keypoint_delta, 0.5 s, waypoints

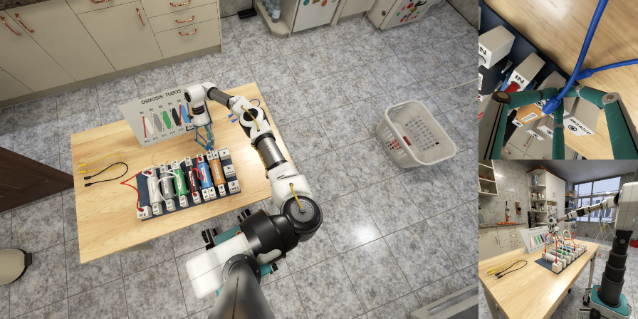R -163 1057 471, 15 81 -56, 90 12 42, 1, tips 0 -7 200, 6 3 200, -6 4 200. Base. Camera 1121, 0 93 36, 100 0 0

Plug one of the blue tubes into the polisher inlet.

R500500500470496486530504514t500484499i514508499m485508499 B500500500
